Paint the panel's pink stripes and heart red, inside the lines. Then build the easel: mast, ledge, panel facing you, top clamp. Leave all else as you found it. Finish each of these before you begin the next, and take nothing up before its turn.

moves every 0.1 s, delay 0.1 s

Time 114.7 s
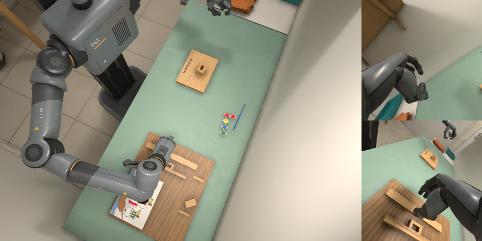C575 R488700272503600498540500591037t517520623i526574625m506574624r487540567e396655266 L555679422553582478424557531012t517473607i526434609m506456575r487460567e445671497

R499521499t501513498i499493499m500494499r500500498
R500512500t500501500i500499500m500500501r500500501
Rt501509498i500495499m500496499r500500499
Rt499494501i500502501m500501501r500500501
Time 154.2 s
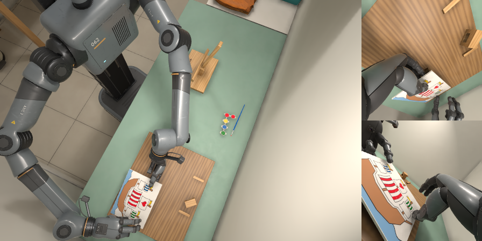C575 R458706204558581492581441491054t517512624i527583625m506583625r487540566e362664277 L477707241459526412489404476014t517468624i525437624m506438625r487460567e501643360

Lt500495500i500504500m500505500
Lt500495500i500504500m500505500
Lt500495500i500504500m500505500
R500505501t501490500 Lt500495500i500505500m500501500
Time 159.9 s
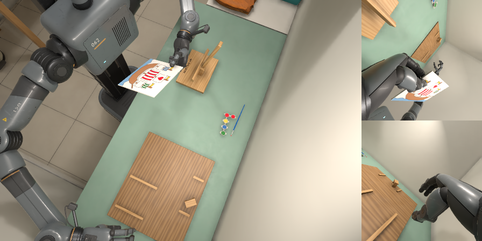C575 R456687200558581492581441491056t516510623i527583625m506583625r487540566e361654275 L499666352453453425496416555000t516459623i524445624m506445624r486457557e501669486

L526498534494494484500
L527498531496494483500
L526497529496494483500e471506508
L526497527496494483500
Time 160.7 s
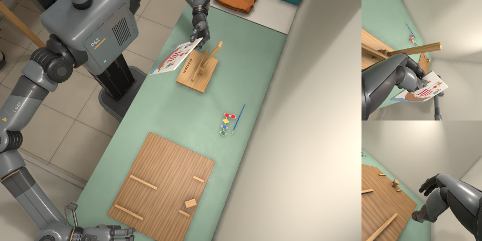C575 R456687200558581492581441491056t516510623i527583625m506583625r487540566e361654275 L520664377447473420446437556000t516459623i524445624m506445624r486457557e474674496

L523495518499494483500e493505499
L522495518499494483500
L522495518499494483500
L522495517500495483500
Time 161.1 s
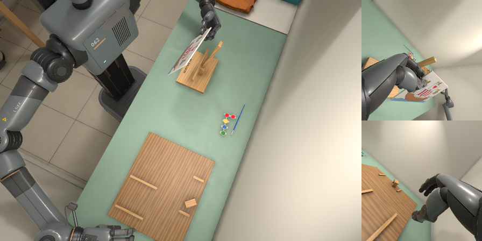C575 R456687200558581492581442491056t516510623i527583625m506583625r487540566e361654275 L530663385449487415427454551000t517459623i524445624m506445624r486457557e470677495

L522495517500494483500
L521500515499495485500
L520510509499496489500
L517517503499498493500
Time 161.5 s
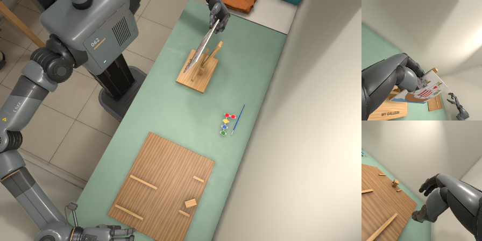C575 R456687200558581492581442491056t516510623i527583625m506583625r487540566e361654275 L539663392454499411415474545000t517459623i524445624m506445624r486457557e469682493

L512518499500499497500e504506496
L507514497
L503507498
hold
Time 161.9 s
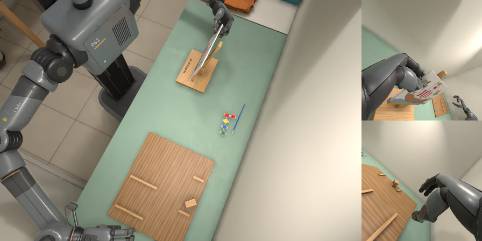C575 R456687200558581492581442491056t516510623i527583625m506583625r487540566e361654275 L544670392455501411413477544000t517459623i524444624m506445624r486457557e471685491

hold
L503502498496499500500t506467483i498519491m500516492
L506506496493498500500
L506508496494498501500
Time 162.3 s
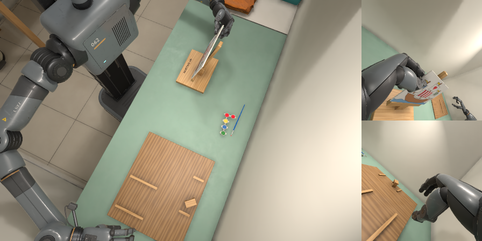C575 R456687200558581492581442491056t516510623i527583625m506583625r487540566e361654275 L545670391456498410412479544000t517459623i524445624m506445624r486457557e471687490

L503508497497499500500
L500508499
L499507501499500500500
L499506501
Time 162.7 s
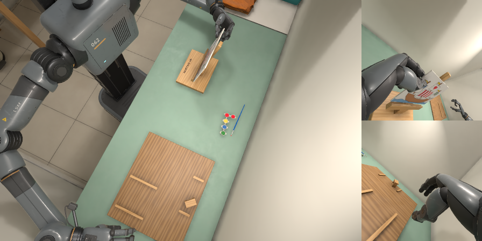C575 R456687200558581492581442491056t516510623i527583625m506583625r487540566e361654275 L546674390457494410412481543000t517459623i524445624m506445625r486457557e470692486

L499505501e496506496
L499503500e497505496
L500501500e499502498
Le500501500
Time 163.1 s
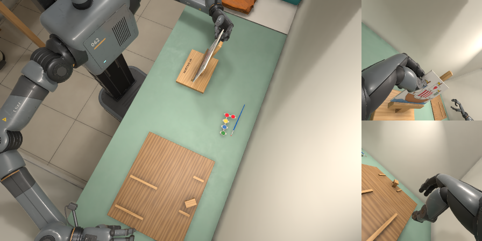C575 R456687200558581492581442491056t516510623i527583625m506583625r487540566e361654275 L546676390457493410412481544000t517459623i524445624m506445625r486457557e469694485

hold
hold
Rt500498501i500504501m500496498
Rt500491501i501511501m500482489
Rt500483500i501517501m500468473
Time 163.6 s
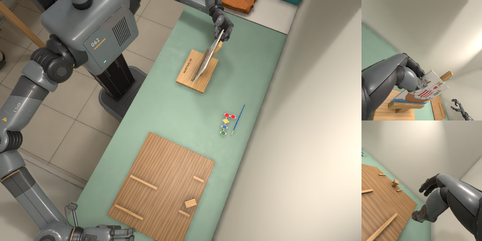C575 R456687200558581492581442491057t516510624i527584625m506582624r487540566e361654275 L546676390457493410412481544000t517459623i524445624m506445625r486457557e469694485

Rt501481498i502515499m500467461
Rt500486497i501512498m500480463
hold
Rt500497499
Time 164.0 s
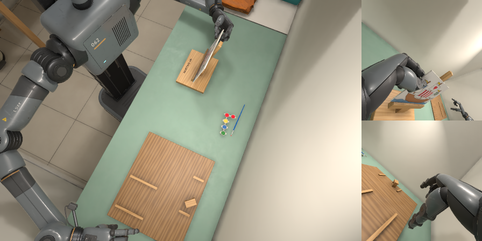C575 R456687200558581492581442491067t517490623i529602625m506545586r487540566e361654275 L546676390457493410412481544000t517459623i524445624m506445625r486457557e469694485

Rm500499496
hold
Rm500500499
hold
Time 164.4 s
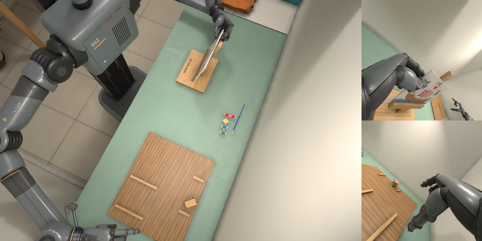C575 R456687200558581492581442491071t517487622i529605624m506543575r487540566e361654275 L546676390457493410412481544000t517459623i524445624m506445625r486457557e469694485

hold
Lt504476489i499514494m500511494
Lt501493498i500504499m500503499
Lt500501500i500499500m500499500
Lt500501500i500499500m500499500
Lt500501500i500498500m500498500
Lt500501500i500498500m500498500
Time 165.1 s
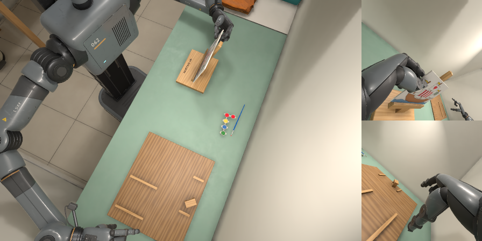C575 R456687200558581492581442491071t517487622i529605624m506544575r487540566e361654275 L546676390457493410412481544002t517462624i524443625m506444625r486457557e469694485

Lt500507500i501494500m500494500r500501502
Lt500509500i501493500m500493500r500501505
Lt500507500i500496500m500495500r500501505
Lr500501505
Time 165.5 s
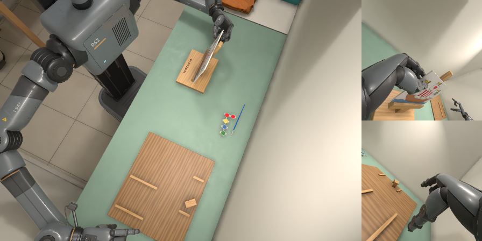C575 R456687200558581492581442491071t517487622i529605624m506544575r487540566e361654275 L546676390457493410412481544012t517467624i525438625m506439625r487458559e469694485

Lr500501505
Lr500501504
R501500501499499500500 L501500502r500501503
R506503505496497501500 L504500508
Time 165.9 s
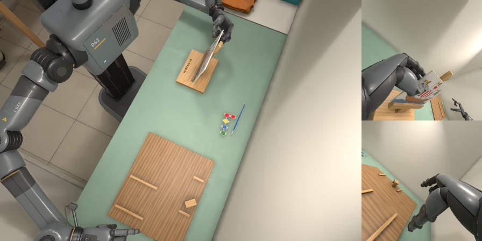C575 R456687200558581492581442491071t517487622i529605624m506544575r487540566e361654275 L546676390457493410412481544017t517470624i525436625m506437625r487459565e469694485

R512506510493494501500t500501500i500499500 L507499516t500501500i500499500m500499500
R517508515489491501500 L508497522
R521509519487490502500t500501501i500499501 L507494525t500502500i500498500m500497500
R522509519486489502500 L503494522t500503500i500497500m500497500
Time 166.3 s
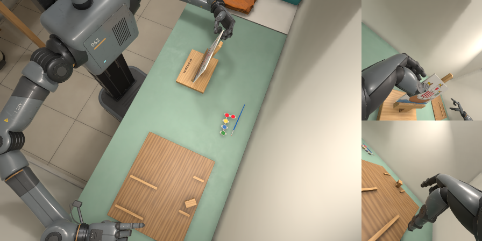C575 R461690204558581488582442504070t517488622i529604624m506544575r487540566e362656275 L548675396457493410412481544018t516471624i525436625m506436625r487460566e468694486

R522510519486488502500t500502501i500498501 L498495518
R521510518486488502500t500502501 L496495516t500504500i500496500m500496500
R521509518486488502500 L495495516t500502500i500498500m500498500
R520507518486488502500 L495496515t500505500i501495500m500495500e491500500
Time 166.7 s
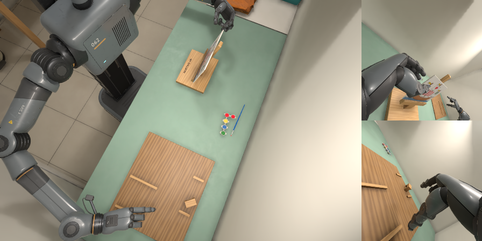C575 R470694212558579481580448530067t517490623i529602625m506544575r487540566e364659274 L548673405457493410412481543025t516474624i525433625m506433625r487460566e466692487

R519506517486489503500t500502501i500498501 L495496515t500502500i500498500m500499500e492501500
R519506516487489503500t500501500i500499500 L496496515t500506500i501494500m500494500
R518506515487488503500i500499500 L495496515t500502500i500499500m500499500
R517505514486488503500 L496496515t501507500i501494500m500493500
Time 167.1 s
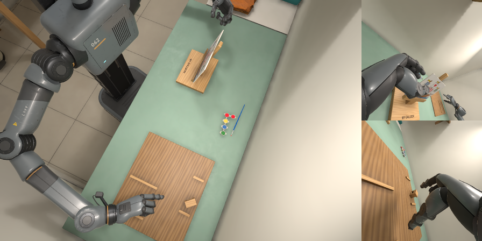C575 R479697220559576474575460553065t517491623i529601625m506544575r487540566e368661273 L546671412457493410412481543033t516478624i526429625m506429625r487460566e462692488

R517504514486488503500i500499500 L495496515t501501500i500499500m500499500
R516502513487488503500t500501501 L496496514t500506500i501494500m500494500
R516502511487487503500t500500501 L496497512t500505500e495502498
R515502510487487503500t500504501i500496501m500500499 Le498503497
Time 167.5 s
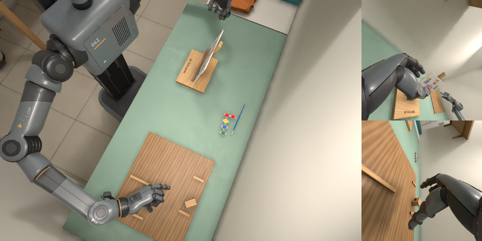C575 R486699226561573469565477572064t517491623i528600625m506544575r487540566e373661271 L544669418457493410412481543041t517482624i526424625m506424625r487460566e459690489

R514501510488488503500t500502500i500499500m500500499 Li500498500
R513500509488488504500t500503501i500496501 L500499500
R513500509487487504500t500507502i500492501m500500497r500500498
R513499507487487504500t500499500i500499500m500500501r500500501
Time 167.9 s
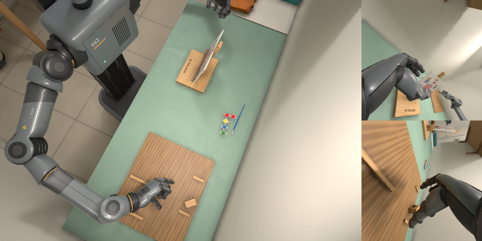C575 R492699230564570467550495586061t517494624i528598625m506544574r487540566e379661269 L543669420457493410412481543050t517487624i527420625m506421625r487460566e458691488

R512499506487488504500t500504501i500495501m500500499r500500499
R511498505488488504500t500496499i501505499m500500502r500500501
R510498505488487505500t500499500i500501500
R510498504488487505500t500506501i500494500m500500499r500500499
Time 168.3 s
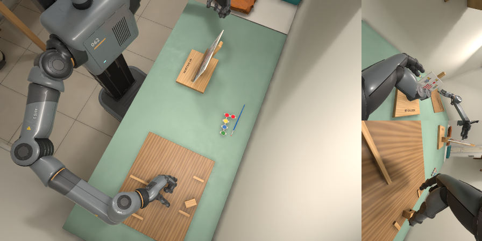C575 R498699233566566466533515593055t517497625i528593626m506544574r487540566e386659267 L543669420457493410412481544050t517487624i527420625m506421625r487460566e458691488

R510498504488488505500t499500500i500502500m500500501r500500501
R509498504487488505500t500507501i500494500m500500499r500500499
R508498503487488505500t500496499i501505499m500500501r500500501
R508498502488488506500t500499500i500500499
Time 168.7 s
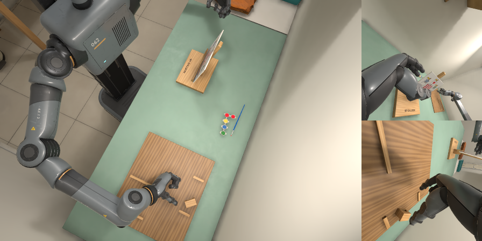C575 R502698235568565466513535593054t517499625i528593626m506544574r487540566e392656266 L543669420457493410412481544050t517487624i527420625m506421625r487460566e458691488

R508498502488488506500t500509501i500492501m500500498r500501498
R507498502488488506500t500499500i500502500m500500501r500500501
R507498501488488506500t500505500i500495500m500500499r500500499
R506498500488488507500t500493498i501506499m500500502r500500501
